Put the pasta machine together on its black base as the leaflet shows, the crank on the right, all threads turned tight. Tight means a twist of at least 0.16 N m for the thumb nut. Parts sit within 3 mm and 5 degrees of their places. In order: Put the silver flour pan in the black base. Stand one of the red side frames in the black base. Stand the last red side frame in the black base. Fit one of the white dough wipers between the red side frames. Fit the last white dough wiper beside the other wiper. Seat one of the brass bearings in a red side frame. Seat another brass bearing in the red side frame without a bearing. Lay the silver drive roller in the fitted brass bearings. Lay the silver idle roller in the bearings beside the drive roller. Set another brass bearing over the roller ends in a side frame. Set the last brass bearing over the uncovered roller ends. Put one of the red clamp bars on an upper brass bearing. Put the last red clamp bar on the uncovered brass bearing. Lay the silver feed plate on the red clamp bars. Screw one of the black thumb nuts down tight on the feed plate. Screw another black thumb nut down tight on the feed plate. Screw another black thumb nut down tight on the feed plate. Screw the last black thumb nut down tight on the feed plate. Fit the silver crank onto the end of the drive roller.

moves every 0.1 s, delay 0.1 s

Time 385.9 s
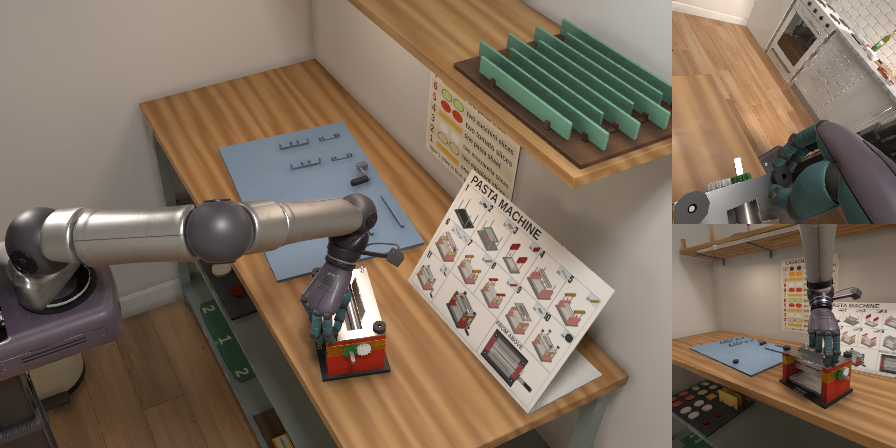C540 R497783511501600500437501422017t515531624i524562625m506564625r490543556l478542551e455691480

R499500500501569501500
R499500500501569500500
R499500500501570500500e489516464
R498500500501570500500
R498500500501570500500
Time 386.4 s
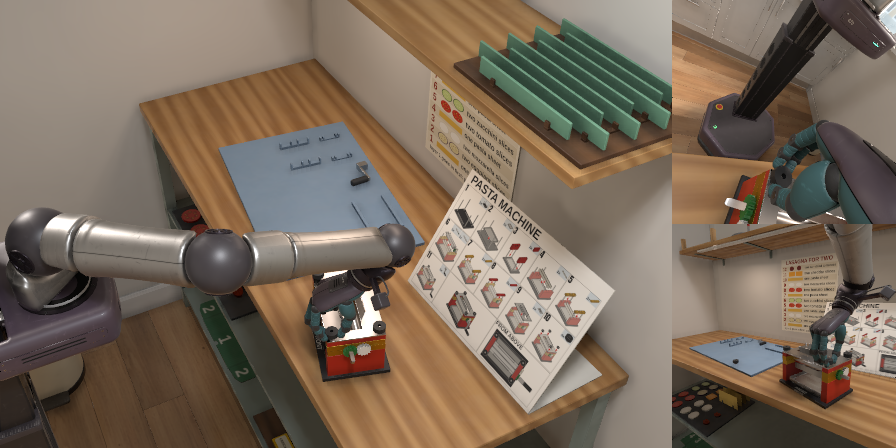C540 R497783511501600499402501519017t516531624i523562625m506564625r490543556l478542551e453700468

R498500501501570500500e469505445
R498500501501570500500e461508440
R498499501501565499500e457514440
R499499501501546499500
hold
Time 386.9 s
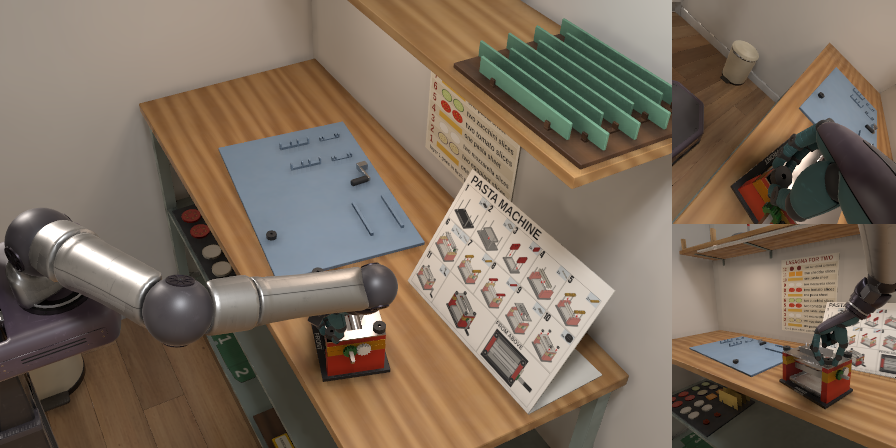C540 R496783511500600499456501590017t516531624i523562625m506564625r490543556l478542551e440703447

hold
Rt500510497i499496498m500494498
Rt500512497i499495498m500493498
Rt500513496i499494498
Rt500507499i500497500m500497499
R499499501500498500500t500500499i500500501m500501500
R499499501500493500500t500498500i500502500m500503500
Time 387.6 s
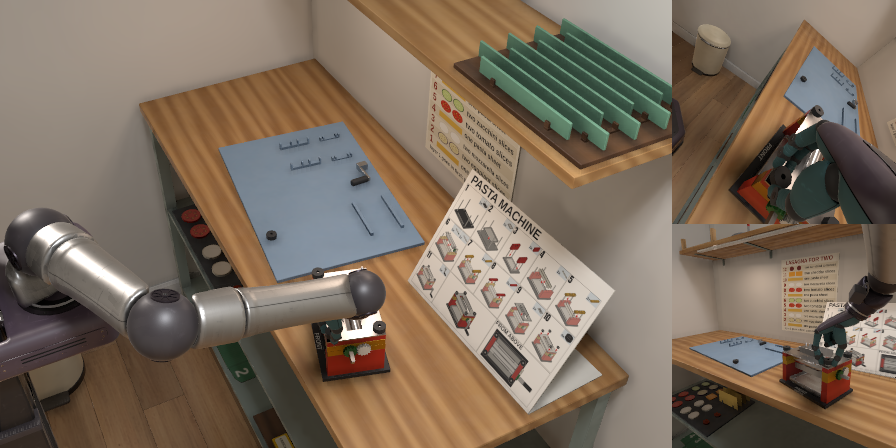C540 R496783511500600500463500593019t516530624i524563626m507565625r490543556l478542551e438703445

R499499500500486500500t500496500i499504500m500504500
R499499500500472500500t500493500i500508500m500507500r500498502l500499502
R499499500500456500500t499494500i500507500m500504500r500499504l500499503
R500499501500443500500m500502500r500498507l501498506
R500499501500437500500l500500504
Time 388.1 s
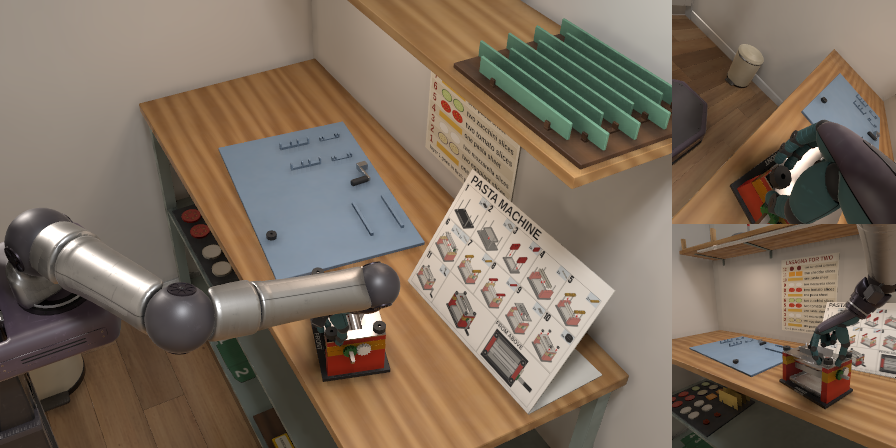C540 R497783511500600500433500575033t516523624i523571626m507571625r490542559l478540553e443705450

R499499501499434500500r500500504l500500502
R499499500499434500500r500500502l500500502
R499499501499433500500r500500502e521486546
R499499501499433500500e515471545
R499498501499433500500r500500502l501500501
